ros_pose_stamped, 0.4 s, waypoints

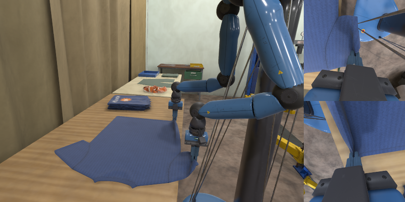R 333 -308 37, 0 1 -100, 100 6 0, 4. L 184 167 47, 0 0 -100, -100 -7 0, 4. Base. Camera 196 946 535, 23 -93 -29, -97 -24 2
right_pose: {position: {x: 0.3327, y: -0.3076, z: 0.0366}, orientation: {x: -0.685, y: -0.728, z: -0.003, w: 0.003}}
right_gripper: {position: 0.0040}
left_pose: {position: {x: 0.1835, y: 0.1672, z: 0.0466}, orientation: {x: -0.730, y: 0.683, z: 0.000, w: 0.003}}
left_gripper: {position: 0.0037}
base: {forward: 0.0000, left: 0.0000, turn_left: 0.000}

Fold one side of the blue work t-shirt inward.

right_pose: {position: {x: 0.3398, y: -0.3070, z: 0.0466}, orientation: {x: -0.685, y: -0.728, z: 0.005, w: 0.010}}
right_gripper: {position: 0.0029}
left_pose: {position: {x: 0.2003, y: 0.1684, z: 0.0827}, orientation: {x: -0.730, y: 0.683, z: 0.002, w: 0.002}}
left_gripper: {position: 0.0033}
base: {forward: 0.0001, left: 0.0000, turn_left: 0.000}
